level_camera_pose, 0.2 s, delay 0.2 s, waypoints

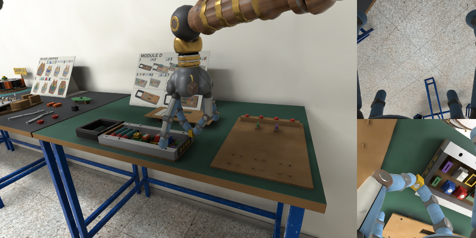R 27 241 552, 2 100 0, -71 1 70, 10, tips 0 -15 178, 116 0 177, 0 15 178, -115 0 177. L -1096 90 809, 0 100 0, 91 0 -42, 195, tips 0 110 179, 110 0 179, 0 -110 179, -110 0 179. Base. Camera 306, -2 35 93, 100 6 0
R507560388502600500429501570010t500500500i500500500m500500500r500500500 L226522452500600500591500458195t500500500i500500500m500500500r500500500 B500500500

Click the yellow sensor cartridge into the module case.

R484561392500600500414500551000t500514491m500479487r500500499
